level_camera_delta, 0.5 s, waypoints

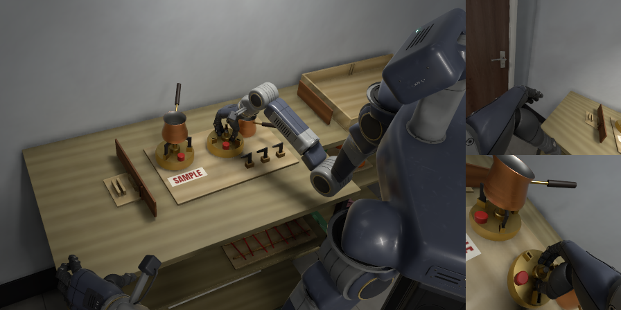R 58 991 1204, 0 100 0, -74 0 67, 29, tips 10 25 124, 24 68 125, 5 69 125, -10 43 56, -22 42 51. L -189 784 526, -4 62 78, 97 20 -11, 96, tips 15 12 123, 21 -106 124, 4 -106 125, -13 -107 122, -28 -104 102. Base. Camera 1052, 5 67 74, 100 -8 0

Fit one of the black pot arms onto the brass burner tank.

R500496500500499500506t503496500i499502500m501502500r500498504l501498504 L501500500500500500500 B500500500
